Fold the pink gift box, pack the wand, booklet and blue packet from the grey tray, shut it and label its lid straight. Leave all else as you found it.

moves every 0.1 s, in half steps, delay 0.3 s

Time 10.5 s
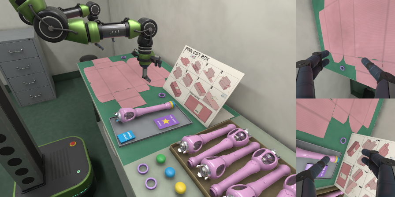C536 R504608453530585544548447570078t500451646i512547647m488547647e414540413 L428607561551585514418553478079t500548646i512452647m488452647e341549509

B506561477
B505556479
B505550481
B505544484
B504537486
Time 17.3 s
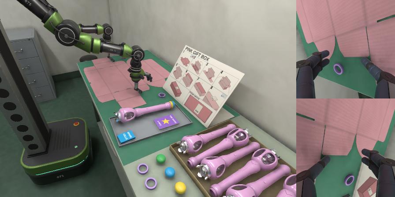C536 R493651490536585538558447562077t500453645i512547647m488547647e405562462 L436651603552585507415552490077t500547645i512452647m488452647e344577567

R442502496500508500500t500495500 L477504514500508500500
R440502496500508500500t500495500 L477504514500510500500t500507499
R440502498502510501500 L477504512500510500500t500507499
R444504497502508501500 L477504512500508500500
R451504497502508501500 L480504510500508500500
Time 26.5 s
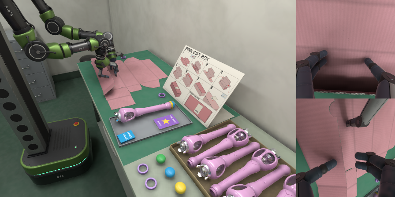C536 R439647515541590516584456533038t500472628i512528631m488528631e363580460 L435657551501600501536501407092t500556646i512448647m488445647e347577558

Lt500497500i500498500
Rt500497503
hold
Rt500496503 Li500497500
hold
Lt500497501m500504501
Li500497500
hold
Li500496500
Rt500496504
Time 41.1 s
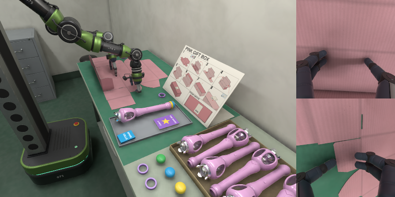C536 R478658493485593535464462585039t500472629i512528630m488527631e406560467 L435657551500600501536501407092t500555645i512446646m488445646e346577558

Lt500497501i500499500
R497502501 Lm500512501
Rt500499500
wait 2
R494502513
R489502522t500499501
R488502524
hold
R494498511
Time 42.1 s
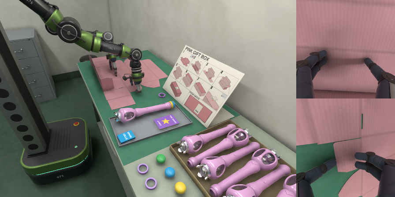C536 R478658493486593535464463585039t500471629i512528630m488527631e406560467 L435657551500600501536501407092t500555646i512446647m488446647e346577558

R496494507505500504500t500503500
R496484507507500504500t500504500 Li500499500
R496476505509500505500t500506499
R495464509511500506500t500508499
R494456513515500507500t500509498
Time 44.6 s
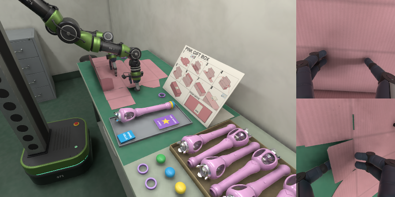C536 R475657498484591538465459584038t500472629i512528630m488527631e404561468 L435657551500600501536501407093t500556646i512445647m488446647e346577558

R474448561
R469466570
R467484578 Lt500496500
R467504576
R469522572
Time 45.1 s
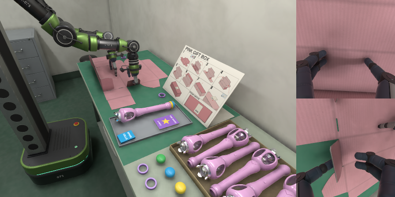C536 R473648505484591539465458584039t500471630i512528630m488527631e398565469 L435657551500600501536501407093t500555646i512445647m488446647e346577558

R474536561 Li500500501
R477546552 Lt500496501i500501500
R484544537
R488538524
R496524513
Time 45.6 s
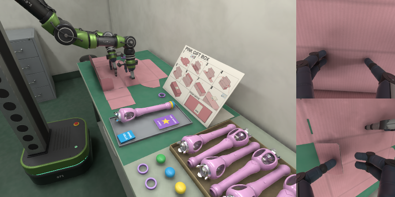C536 R467649520484591539465458584039t500471630i512528630m488527631e396565475 L435657551500600501536501407093t500555645i512445647m488446647e347577558

hold
R499504502t500500499
Lt500496502
Rt500499500
Rt500499501
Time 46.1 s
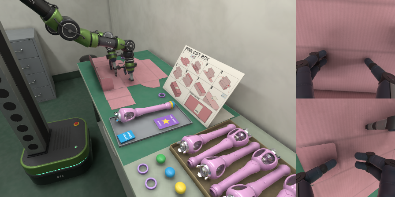C536 R465655525484591539465458584038t500472629i512528630m488527631e400561479 L435657551500600501536501407093t500556645i512445647m488446647e347577558

hold
hold
R500460500 Lt500498500i500503500m500506501
R501416498t500499501 Lt500495500i500505501
R502380488 Lt500492500i500507501m500507501
R501376471 Lt500493501i500506501m500506501
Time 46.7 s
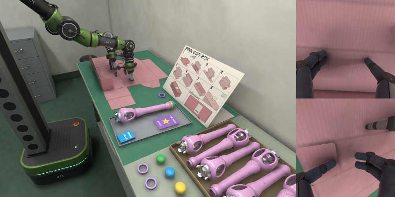C536 R464655525484591539465458584038t500472629i512528630m488527631e400561479 L435656551500600501536500407092t500555646i512446646m488446647e347577558

R504404436498500499500 Lt500495501i500504501m500505501
R510442404496500501500 Lt500496501m500504501
R514476378494500500500 Lt500497500i500503500m500503500
R515496366 Lt500498500i500502500
R515506362494500498500 Lm500502500
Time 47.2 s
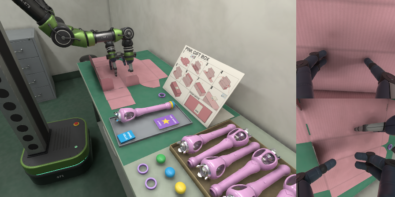C536 R465635520485591539465458584039t500471630i512528630m488527631e392568474 L435657551501600501536501407092t500555646i512446646m488445646e346577558

R513512361 Li500502501m500502501
R508514362 Lt500499501
R504520363496500499500
R500522363 Li500501501m500502501
R497526365
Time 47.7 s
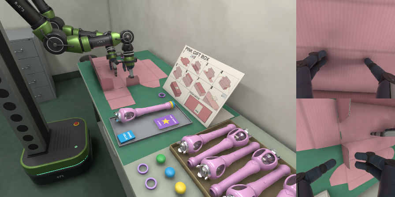C536 R468634493485592536465461585039t500471630i512528630m488527631e388572463 L435657551501600501536500407093t500555645i512445646m488445646e346577558

R496530367
R494542374
R495566398
R496592427
R498598461
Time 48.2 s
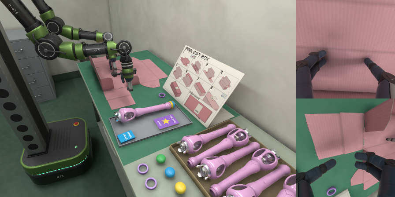C536 R468639465486593535464462585039t500471630i512528630m488527631e384575454 L435657551501600501536500407093t500555645i512445646m488445646e346577558

R499588483
R499558496 Lm500502501
hold
hold
hold
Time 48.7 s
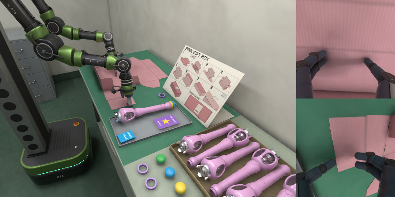C536 R467656453485592535464462585039t500471630i512528630m488527631e386574449 L435657551501600501536500407093t500555645i512445646m488445646e346577558

hold
R493502515
R490502526
R488502525
R490500518t500499501
R494494511
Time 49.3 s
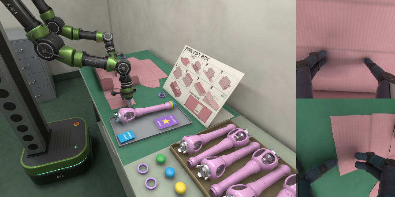C536 R467658453486593534464463586038t500472629i512528630m488527631e387574449 L435657551501600501536500407093t500555645i512445646m488445646e346577558

R495488509505500504500
R496476507507500504500
R496462507509500505500t500504500
R494448511511500506500t500505499
R490438518515500507500t500506499
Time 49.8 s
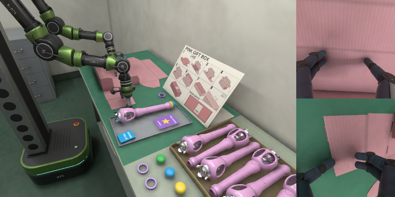C536 R466657456486593534464463586042t500468630i512528630m488527631e385575450 L435657551501600501536500407093t500554645i512445646m488445646e346577558

R488432525517500507500t500507498
R485432535517500507500
R480438544517498507500t500508498
R479446546517498507500
R488458524
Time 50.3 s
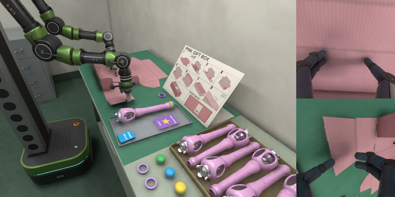C536 R466647457483590541466456583042t500468631i512528630m488527631e384575449 L435657551501600501536500407093t500554645i512445646m488444646e346577558

R503480490503500503500
R521554448489500496500t500500501
R534632421478500491500t500497501
R526648431478500491500t500496501
R513600464483500493500
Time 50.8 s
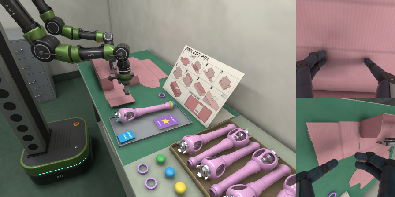C536 R463637463480585548467448579035t500476629i512528630m488527631e383576449 L435657551501600501536500407093t500555646i512445646m488445646e346577558

R497544503
R485512535
R476502555
R472498569
R467470563508500502500
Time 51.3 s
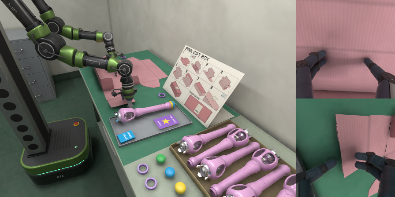C536 R468657452484591538465458584038t500472630i512528630m488527631e389573448 L435657551501600501536500407093t500555645i512445646m488445646e346577558

R461430549517500507500
R459392544520500509500
R455378549518500508500
R453376561513498506500
R455378570511498506500
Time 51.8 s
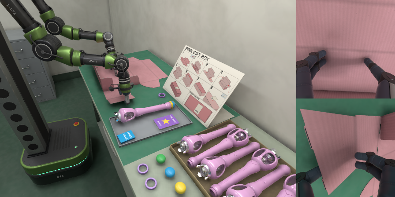C536 R462654463483590540466457583039t500472630i512528630m488527631e382576451 L435657551501600501536500407093t500555645i512445646m488445646e346577558

R453386582509498505500
R451398595509500505500
R449414608509500505500
R448428616509500505500t500500499
R446452623509498505500
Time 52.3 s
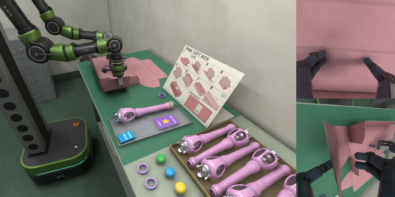C536 R454630475480585548467448579039t500471630i512528630m488527631e373579452 L435657551501600501536500407093t500555645i512445646m488445646e346577558

R444478629
R445514625507500504500
R450548618511500506500
R461554588511500506500
R477538552
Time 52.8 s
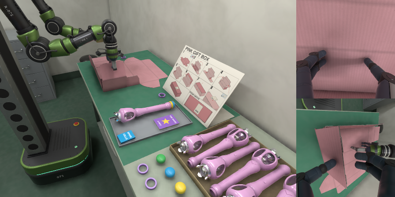C536 R443616498478582552468443576039t500471629i512528630m488527631e370579456 L435657551501600501536500407093t500555645i512445646m488445646e346577558

Rt500500501
hold
hold
hold
R508482482502500501500
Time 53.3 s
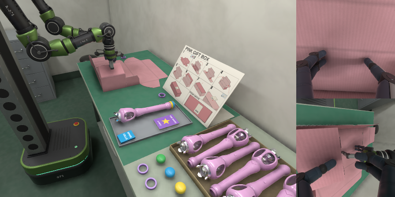C536 R436623514476579556470439573039t500471629i512528630m488527631e367580459 L435657551501600501536500407093t500555645i512445646m488445646e346577558

R516462463504500501500
R523446447
R525442441504500501500 L489514503499502502500t500498500i500504500m500504500
R526444437 L484482510503514503500t500494501i500507501m500507501
R527446435498500499500i500501500m500501500 L479446519507528504500t500488501i500512501m500512501
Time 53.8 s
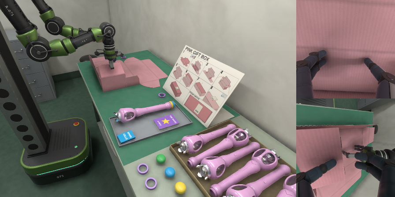C536 R437621512476579557470438572039t500471630i512528630m488527631e368580458 L435657551501600501536500407093t500555645i512445646m488445646e346577558

R528448433492500493500 L476422530511546504500t500480500i500516501m500516501
R524454438487500488500t500497500i500503500m500504500 L473414538516558503500t500482498i500515499m500515499
R515464471479500481500m500503500 L468424542518564502500t500505499i500496499m500497499
R505478510473498479500t500496500i500503500m500504500 L467432544518566502500t500509500i500494500m500494500
R494496551469498480500t500495503i500504503m500504503 L465440545519568500500i500493500
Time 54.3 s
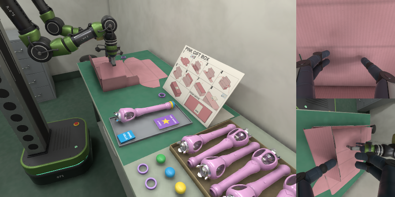C536 R443610500476578557470438572039t500471630i512528630m488528631e371579456 L433651553500600504525504403071t500544646i512456647m488456647e345577558

R488514572466498483500i500504503 L460444546520568498500t500501500i500499500m500499500
R485536573464502488500t500495506i500506506m500505506 L453448548521566492500t500495500i500504500m500504500
R484554562463504492500t500496505i500504505m500504505 L443452547521562486500t500497497i500503496m500503496
R485568548464504495500t500495507i500505507m500505507 L431458545524560476500t500495500i500504500m500504500
R487578536466502493500 L421464544527558467500t500487498i500509499m500509499
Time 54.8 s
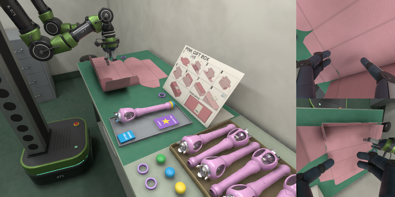C536 R445607501487590542462456581051t500465632i512533633m488534633e371579459 L427638562505599515480516403073t500546646i512455647m488455647e342578559

R486582529468502490500t500495507i500505507m500505507 L412470545531560464500t500497493i500503493m500503493
R488584525468500488500 L406472545532562466500t500500493i500501493m500501493
R488584524471500486500t500495505i500505505m500505505 L392476541531562474500t500503493i500499493m500499493
R489584522475500488500 L380482535529558482500t500499493i500502493m500502493
R490586518480500489500t500495502i500505502m500505502 L369492523523550493500t500495499i500504499m500504499
